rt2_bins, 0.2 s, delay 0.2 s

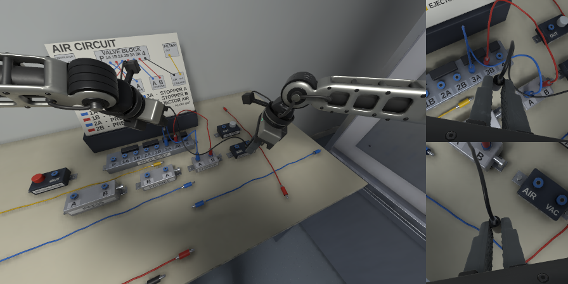R 450 -115 123, 10 30 -95, 95 -31 0, 12. L 482 151 197, 58 -18 -80, -30 -96 0, 12. Base. Head 0 45. Camera 121 0 475, 71 0 -71, 0 -100 0

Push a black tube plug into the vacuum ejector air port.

0 151 125 128 160 113 104 255 145 119 119 126 118 152 255 128 128 128 128 128
